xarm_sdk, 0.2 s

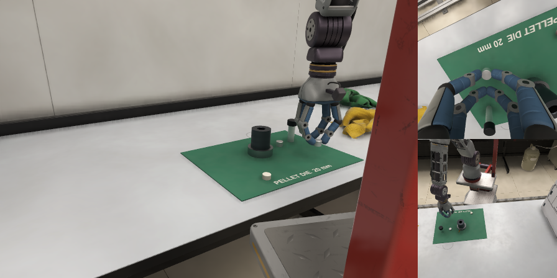R 743 -59 57, 1 0 -100, 0 100 0, 14, tips 18 -16 146, 18 14 146, -18 4 146, -18 -7 146. Base. Camera 113 318 298, 93 -16 -34, -17 -99 0
arm.set_servo_cartesian([742.9, -59.5, 56.9, -179.8, 0.3, 180.0])
arm.set_gripper_position(96)
arm.move_thumb(18.3, -16.1, 146.3)
arm.move_index(18.4, 14.2, 146.0)
arm.move_middle(-18.4, 3.9, 146.5)
arm.move_ring(-18.4, -7.2, 146.3)
base.move(0.0, 0.0, 0.0)

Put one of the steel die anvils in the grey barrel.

arm.set_servo_cartesian([762.5, -23.2, 81.9, -179.8, 0.2, 180.0])
arm.set_gripper_position(2)
arm.move_thumb(18.3, -8.0, 143.4)
arm.move_index(18.4, 1.9, 141.3)
arm.move_middle(-18.4, -9.3, 140.2)
arm.move_ring(-18.4, 5.5, 140.3)
base.move(-0.1, 0.2, 0.0)
